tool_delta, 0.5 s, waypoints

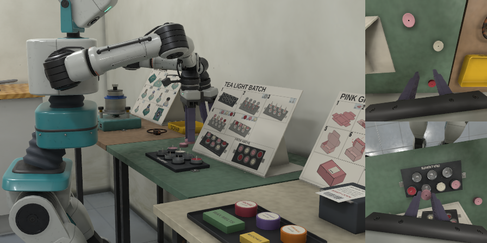R 24 351 1660, 0 100 0, -17 0 99, 33. L 116 379 2022, 19 97 15, -60 0 80, 46. Base. Camera 1242, 0 18 98, 100 1 0

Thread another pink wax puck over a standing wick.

R500500500500500500497 L417515546502492503500 B500500500
